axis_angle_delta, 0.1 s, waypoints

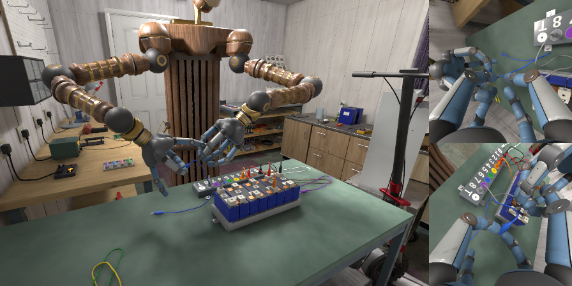R 611 -220 182, 3 71 -71, 100 -4 0, 6, tips 0 -12 163, 115 0 177, 0 13 163, -115 0 177. L 616 -141 222, -4 -71 -71, -68 54 -50, 30, tips 0 25 179, 25 0 179, 0 -24 179, -25 0 179. Base. Camera 1296 -360 529, -89 33 -33, 34 94 1

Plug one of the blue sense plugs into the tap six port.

right position: 0.8 5.0 0.0; rotation: -0.07 -0.95 -0.30 1.2; gripper: 0.0; thumb: 0.0 1.0 -0.7; index: 0.0 0.0 0.0; middle: 0.0 -1.6 -1.1; ring: 0.0 0.0 0.0
left position: -0.1 0.1 0.0; rotation: 0.83 -0.56 -0.05 0.3; gripper: 3.0; thumb: 0.0 0.0 0.0; index: 0.0 0.0 0.0; middle: 0.0 0.0 0.0; ring: 0.0 0.0 0.0
base: 0.0 0.0 0.0
